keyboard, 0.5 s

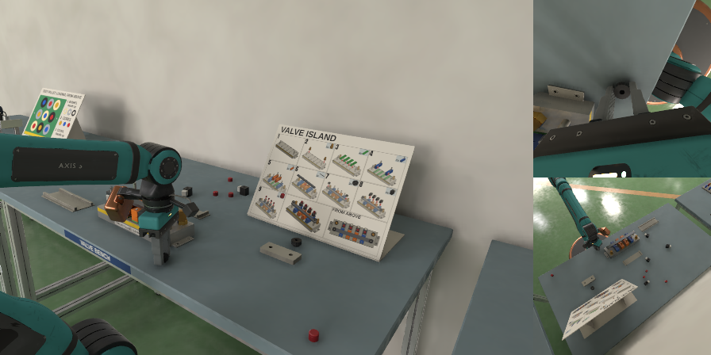R -228 453 776, 0 100 0, -16 0 -99, 26. Camera 469, 1 31 95, 100 -4 0

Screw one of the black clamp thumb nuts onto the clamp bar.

> a2 r16 w2 q1 x12
